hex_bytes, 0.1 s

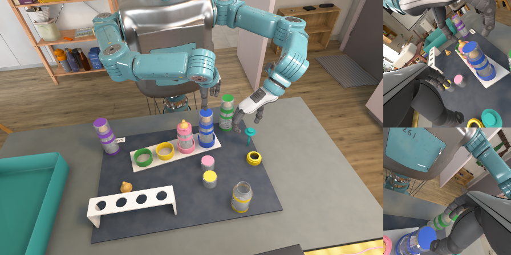R 37 515 623, 0 100 0, 40 0 92, 63, tips 15 8 124, 21 85 125, 4 85 125. L 155 553 538, 0 100 0, 91 0 41, 61, tips 15 -9 124, 21 -84 126, 4 -84 125. Base. Camera 734, -3 72 69, 100 5 0

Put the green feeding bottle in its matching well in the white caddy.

7928F37DA7FC8047D95748008008008008008008008008008008008008008008005E0800800800800800800800800800800800800
